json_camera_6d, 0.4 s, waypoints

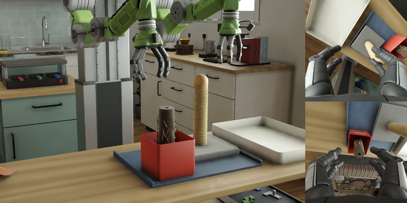R -4 -90 1430, 9 99 10, 82 -13 56, 69, tips 19 -43 147, 18 43 146, -18 42 146, -18 -43 147. L 295 -163 1634, 1 98 21, -50 19 -84, 74, tips 18 45 146, 18 -45 147, -18 -46 146, -18 46 147. Base. Camera 556, -1 -98 -22
{"right": {"position": [-0.004, -0.090, 1.430], "rotation": [-0.565, -0.028, 0.824, 0.820, -0.131, 0.557], "gripper": 0.069, "thumb": [0.019, -0.043, 0.147], "index": [0.018, 0.043, 0.146], "middle": [-0.018, 0.042, 0.146], "ring": [-0.018, -0.043, 0.147]}, "left": {"position": [0.295, -0.163, 1.634], "rotation": [0.864, 0.099, -0.493, -0.503, 0.190, -0.843], "gripper": 0.074, "thumb": [0.018, 0.045, 0.146], "index": [0.018, -0.045, 0.147], "middle": [-0.018, -0.046, 0.146], "ring": [-0.018, 0.046, 0.147]}, "base": [0.000, 0.000, 0.000]}

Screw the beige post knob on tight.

{"done": true}
